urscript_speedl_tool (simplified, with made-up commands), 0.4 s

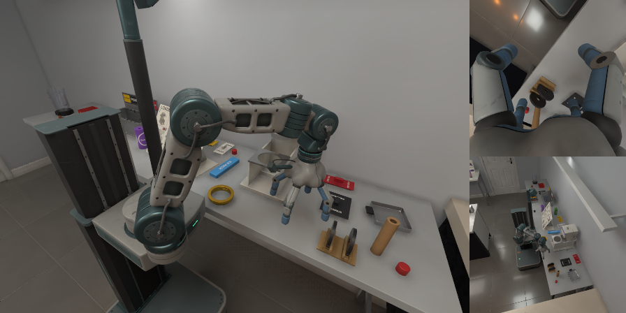R 199 444 471, 0 100 0, 61 0 79, 144, tips 0 -81 158, 82 0 158, 0 82 158, -82 0 158. Base. Camera 647, 1 52 86, 100 -2 0

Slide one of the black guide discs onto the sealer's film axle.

speedl(in_tool([-0.124, 0.107, 0.068, 0.02, -0.01, 0.67]), a=5)
rq_move(78)
set_thumb([0.000, 0.043, -0.001])
set_index([-0.037, 0.000, -0.001])
set_middle([0.000, -0.037, -0.001])
set_ring([0.037, 0.000, -0.001])
set_base([0.000, 0.000, 0.000])
